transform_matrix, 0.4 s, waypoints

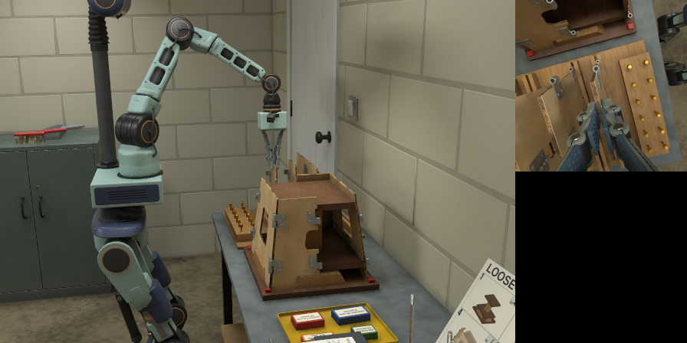R 490 49 271, 0 -10 -99, -100 -2 0, 6. Base. Camera 118 -1864 742, 16 96 -25, 99 -17 -2
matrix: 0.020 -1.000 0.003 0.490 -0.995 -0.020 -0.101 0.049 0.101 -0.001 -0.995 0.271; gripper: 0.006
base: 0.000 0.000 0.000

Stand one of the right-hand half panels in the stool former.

matrix: 0.025 -0.999 -0.032 0.477 -0.996 -0.022 -0.084 0.042 0.083 0.034 -0.996 0.325; gripper: 0.000
